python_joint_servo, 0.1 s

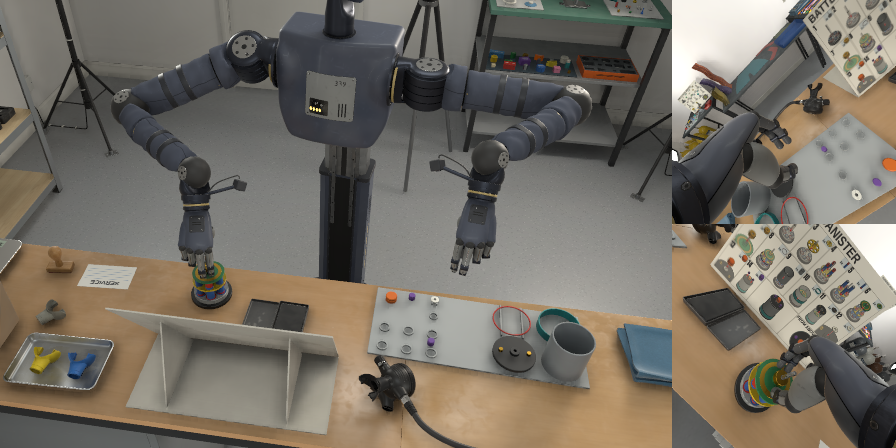R joints 53 58 -72 120 42 -60 44, 490 -190 101, -1 -2 -100, 93 37 -1, 30, tips 15 25 124, 23 69 125, 7 70 126, -9 41 66, -21 38 59. L joints 88 94 -88 128 67 -60 41, 440 379 235, 0 0 -100, -100 0 0, 31, tips 15 -24 125, 24 -70 126, 6 -70 125, -10 -40 66, -21 -39 59. Torso joints 829. Base. Camera 1375 335 1112, -73 -18 -66, -26 96 3
right.servo_j([0.929, 1.015, -1.257, 2.092, 0.729, -1.044, 0.775])
right.gripper.move(0.030)
right.move_thumb(0.015, 0.025, 0.124)
right.move_index(0.023, 0.069, 0.125)
right.move_middle(0.007, 0.070, 0.126)
right.move_ring(-0.009, 0.041, 0.066)
right.move_little(-0.021, 0.038, 0.059)
left.servo_j([1.532, 1.632, -1.534, 2.241, 1.164, -1.050, 0.715])
left.gripper.move(0.031)
left.move_thumb(0.015, -0.024, 0.125)
left.move_index(0.024, -0.070, 0.126)
left.move_middle(0.006, -0.070, 0.125)
left.move_ring(-0.010, -0.040, 0.066)
left.move_little(-0.021, -0.039, 0.059)
torso.move(0.829)
base.move(0.000, 0.000, 0.000)

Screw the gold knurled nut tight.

right.servo_j([0.996, 1.058, -1.303, 1.998, 1.074, -0.842, 0.248])
right.move_thumb(0.014, 0.024, 0.125)
right.move_index(0.024, 0.069, 0.125)
right.move_middle(0.007, 0.069, 0.125)
right.move_ring(-0.010, 0.041, 0.066)
left.gripper.move(0.030)
left.move_ring(-0.010, -0.041, 0.067)
